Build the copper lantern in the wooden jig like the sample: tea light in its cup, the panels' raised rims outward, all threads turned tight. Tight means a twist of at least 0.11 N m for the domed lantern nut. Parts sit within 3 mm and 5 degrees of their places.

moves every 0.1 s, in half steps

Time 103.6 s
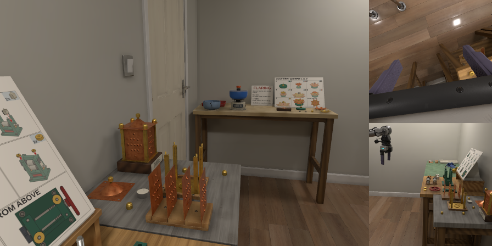C513 R621524366507599487464490407110e702488351

hold
B503501500
B511505500
B522510500
B533515500
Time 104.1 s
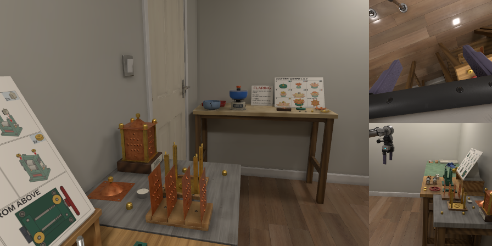C513 R615524365506599487464490407110e698488350

B542520500
B550524500
B557526500
B561528499
B563529499
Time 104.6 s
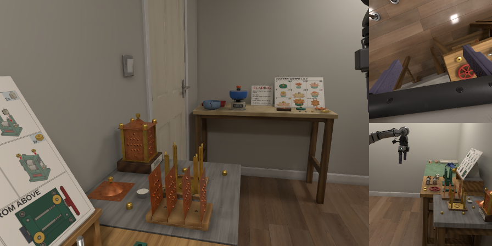C513 R584524360507599487464490407110e670488345

B563529500
B561528500
B557526500
B550523500
B542519500
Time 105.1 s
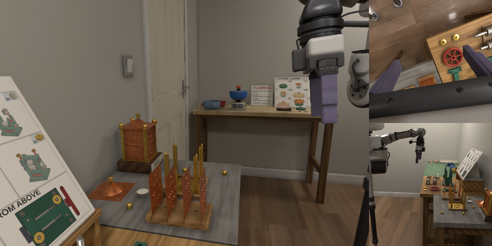C513 R553525354507599487464490407110e637488339

B533515500
B523510500
B511505500
hold
hold
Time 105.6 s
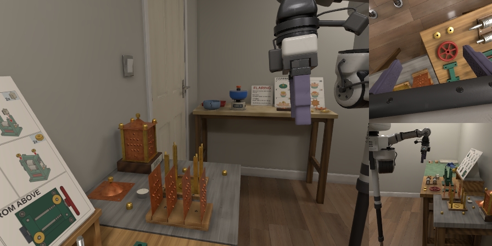C513 R545524352507599487464490407110e626488337

hold
hold
hold
hold
R483508514502510500460e487486505
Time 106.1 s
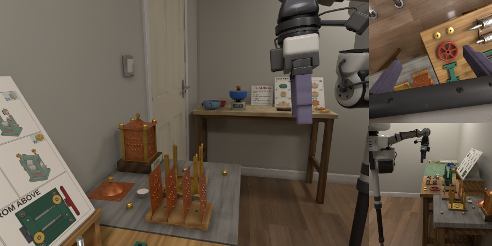C513 R544524352506599487464490407110e626488337

R461516530502520498460e469476507
R439526547504532496460e438484505
R424532558506542495500e416504501
R412538566508548497500e400520503
R407538570506550497461e394526507
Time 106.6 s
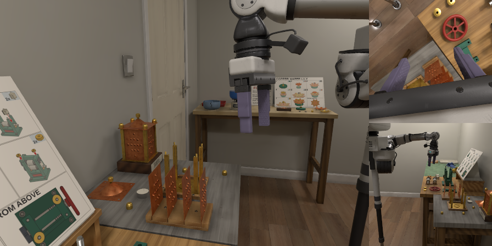C513 R527532366506599489435496424073e609486338

R405538573506552497500e391528514
R405538574506552497500e394526521
R407540574506552499500e398530527
R407540572506552499500e399532535
R405540573506552499500e402534541
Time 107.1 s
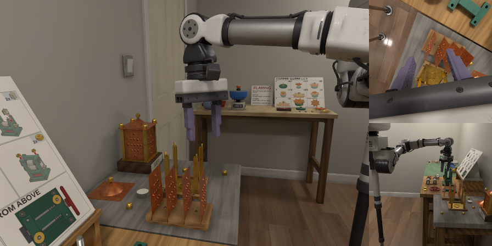C513 R503542385504600492408501461056e582494344

R405538573506552499500e405530548
R405540573506552499500e407528556
R405538573506552499500
R403540573504552502500
R405540573504552502500
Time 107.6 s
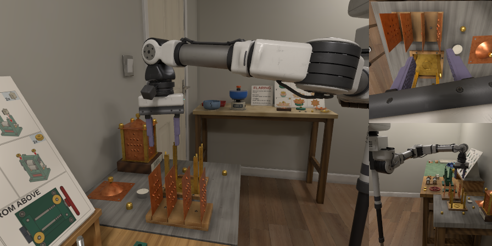C513 R479553404503600495400503507056e558502359

R405542571504552502500e424528583
R409546568504552502500e433524586
R424566556504552504500
R442588542504552504500
R468604522504548502500
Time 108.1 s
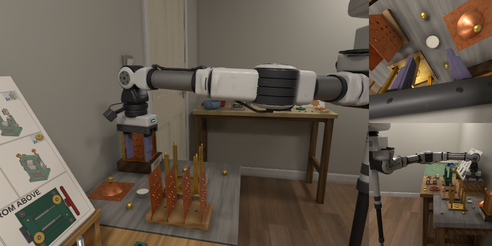C513 R460570419501600498414502551056e542511378

R487602507504544502500
R496582498502534504500
R498556496502524504500
R500530498500512502500
hold
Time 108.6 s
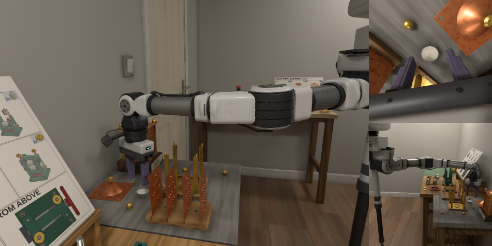C513 R459585419500600500427500569056e541522379

hold
hold
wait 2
R506514501
R511528505
R513540505
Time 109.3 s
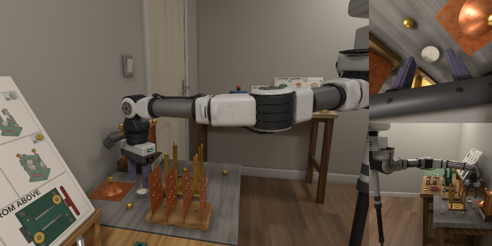C513 R460588419500600499427500569056e542524378

R509540505502500500500
R504536504
R502526502
R500516500
R500506500
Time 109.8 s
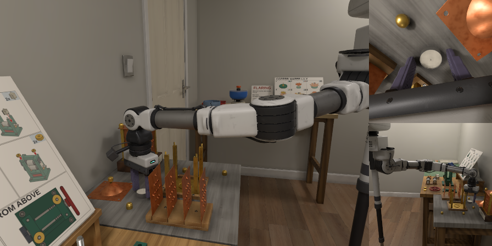C513 R462596420500600500427500569056e542528378

hold
hold
R500500500500500500477
hold
hold
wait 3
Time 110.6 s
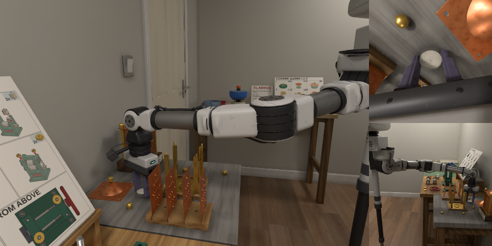C513 R462596420500600500427500569037e542529378

hold
hold
R500476500500510500494e498480498
R500450500500522500500
R500420500500534500500
R502404500500542500500
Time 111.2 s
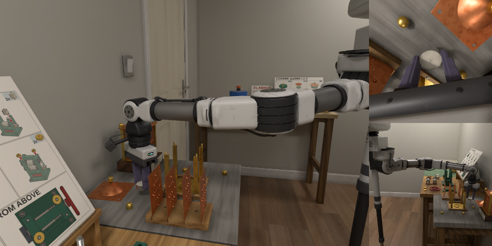C513 R462587420500600500437500578037e542523377

R506388501500548500500
R515384504498552500500e502438496
R534390513498552500500e512436485
R557406522500552500500e521450472
R584436531500552498500e528472461
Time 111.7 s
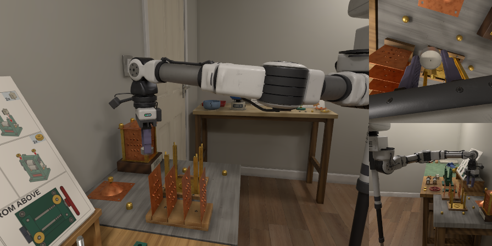C513 R468560422499600500478500597037e545509373

R600466536500552498500e532484456
R603488537500548498500e534496456
R596498534500544498500e526504465
R575504528500534498500e520504476
R552508521500524498500
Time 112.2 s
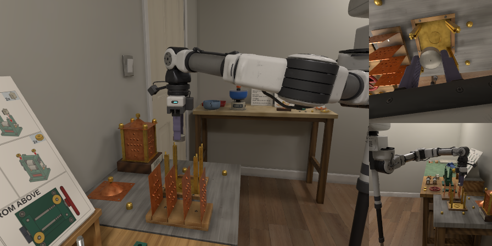C513 R491555431499600500518501598037e552508364

R527508511500512498500
hold
hold
hold
R498520500500502500500
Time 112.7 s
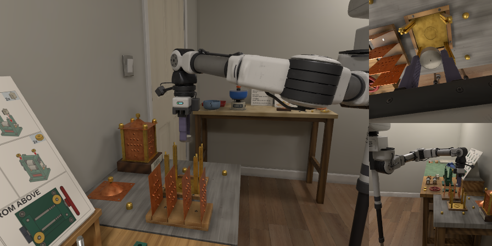C513 R495556432500600500523500597037e553508363

R496542500
R496566500502502498500
R496580500e498540498
R498592500502502500500e500544496
R500594498
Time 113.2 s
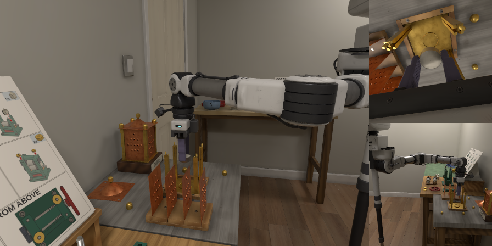C513 R494575432501600500525499597037e552517362

R502592498
R500582498e500536502
R500566500
R500546500
R500524500
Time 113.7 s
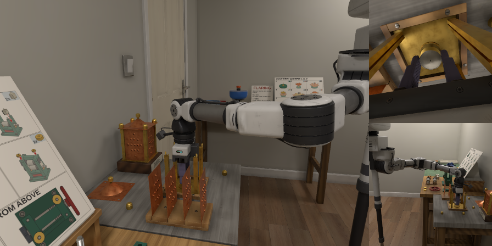C513 R494592432501600500525499597037e553526362

hold
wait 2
R500502502
R500506502
R500512502
R500514500
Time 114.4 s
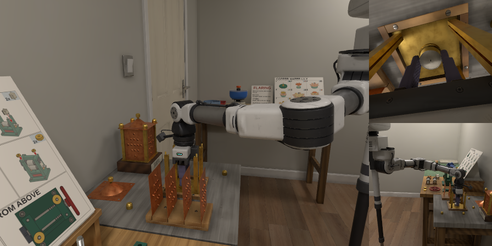C513 R494593432501600500525499597037e553528363

R500510500
R500504500
hold
hold
R500500500500500500510
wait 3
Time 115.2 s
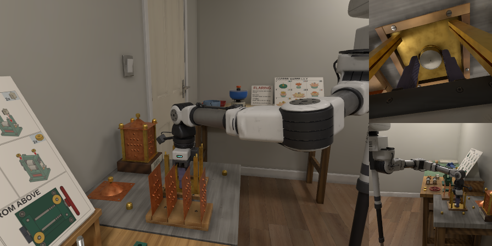C513 R494595432501600501525499597047e553528363

hold
hold
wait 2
R500478500
R500454500500498500500
R500426500500492500500
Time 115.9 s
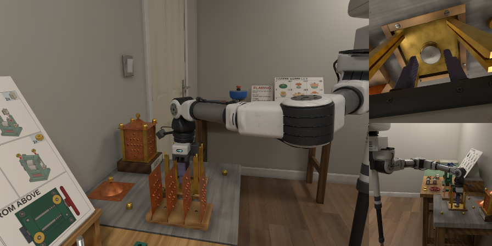C513 R494589432501600501524499597047e553527362

R500408498500480500500e498450498
R501394494500454500500e500442496
R504390483498430498500
R510398463500414498500e518446482
R514412438500410498500e537450466
